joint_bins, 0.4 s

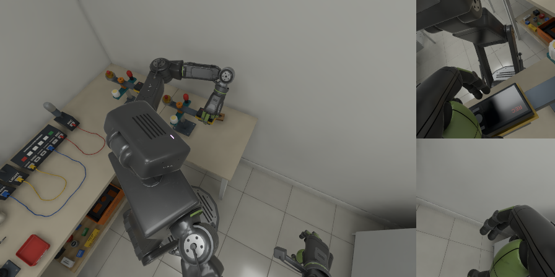R joints 105 113 -82 130 98 -74 3, 302 -411 303, 0 0 -100, 97 26 0, 53, tips 15 13 124, 24 81 125, 6 81 125, -10 40 66, -21 39 60. L joints 91 49 -88 95 125 -106 -95, 372 236 240, -5 14 -99, 86 50 2, 65, tips 15 -6 124, 23 -86 126, 6 -86 125, -10 -40 61, -22 -40 55. Torso joints 457. Base. Camera 68 -233 1017, 26 40 -88, 83 -55 -1

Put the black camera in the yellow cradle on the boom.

128 128 128 128 128 128 128 143 128 128 128 128 128 128 128 128 128 128 128 128 128 128 128 147 129 133 126 146 120 134 169 128 127 128 128 128 128 128 128 128 128 128 129 129 128 132 128 128 128 128
